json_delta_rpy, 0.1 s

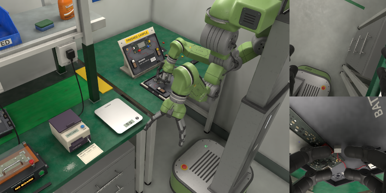R 450 83 782, 19 29 -94, -83 56 0, 16, tips 19 -16 130, 18 16 130, -18 17 130, -18 -16 130. L 58 508 967, -3 38 -93, 93 34 11, 126, tips 18 74 147, 18 -74 147, -18 -74 147, -18 74 147. Base. Camera -350 1060 1746, 52 -55 -65, -71 -71 3

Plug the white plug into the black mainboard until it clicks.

{"right": {"position": {"x": -0.2, "y": 0.4, "z": 0.4}, "grip": 0.11, "thumb": {"thumb_x": -0.3, "thumb_y": 2.7, "thumb_z": 0.0}, "index": {"index_x": 0.0, "index_y": -2.3, "index_z": 0.1}, "middle": {"middle_x": 0.0, "middle_y": -2.3, "middle_z": -0.1}, "ring": {"ring_x": 0.0, "ring_y": 2.4, "ring_z": 0.1}}}
